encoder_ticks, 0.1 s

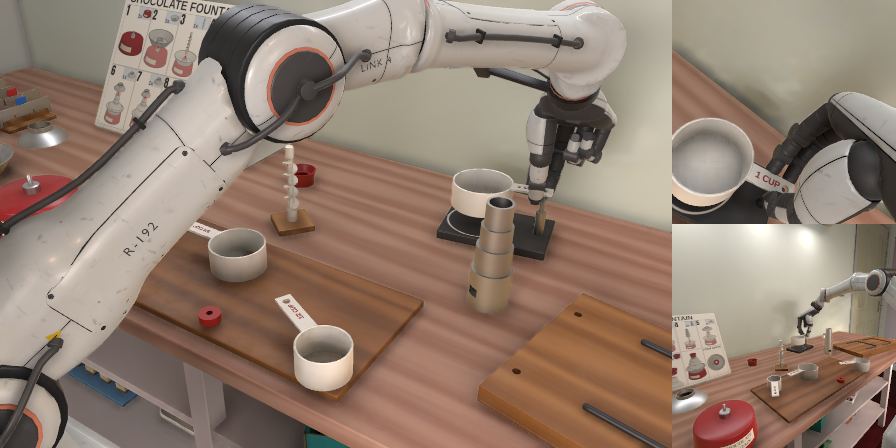R joints 24 46 54 9 59 -55, 826 -231 99, -1 5 -100, 100 9 0, 17, tips 21 45 177, 34 82 178, 8 84 178, -15 61 79, -31 59 72. Torso joints 388. Base. Camera -107 -448 553, 73 46 -50, 53 -85 0
2317,2575,2662,2156,2718,1423,17,21,45,177,34,82,178,8,84,178,-15,61,79,-31,59,72,388,0,0,2048

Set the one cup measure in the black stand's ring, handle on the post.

2317,2576,2668,2162,2709,1421,2,23,65,171,31,69,174,9,76,175,-15,62,79,-31,59,72,388,0,0,2048
